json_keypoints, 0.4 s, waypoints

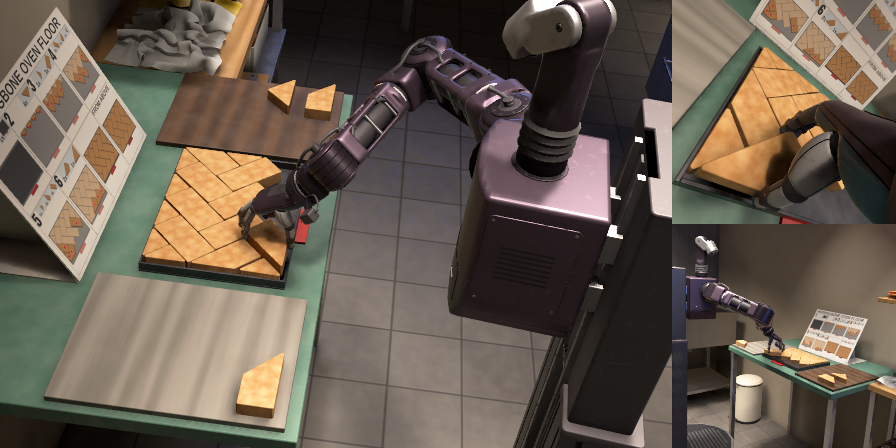R 430 -204 848, -1 -1 -100, 99 -12 0, 68, tips 13 1 105, 20 80 106, 5 84 105, -9 36 47, -18 35 43. Base. Camera 158 907 1876, 11 -75 -65, -97 -21 8
{"arm": {"points": [430.6, -202.1, 968.1, 386.2, -198.5, 848.3, 473.7, -208.7, 847.9], "thumb": [12.6, 1.2, 105.2], "index": [19.8, 80.1, 106.4], "middle": [4.6, 83.8, 105.0], "ring": [-8.7, 35.8, 47.0], "little": [-18.3, 35.1, 42.9]}, "base": [0.0, 0.0, 0.000]}

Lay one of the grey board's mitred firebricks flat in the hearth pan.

{"arm": {"points": [426.4, -202.1, 962.4, 394.2, -199.5, 841.2, 466.9, -208.0, 843.8], "thumb": [12.7, 16.8, 105.4], "index": [17.4, 76.3, 106.8], "middle": [7.6, 70.8, 106.0], "ring": [-8.8, 36.1, 46.9], "little": [-18.0, 35.1, 42.8]}, "base": [0.0, 0.1, 0.000]}
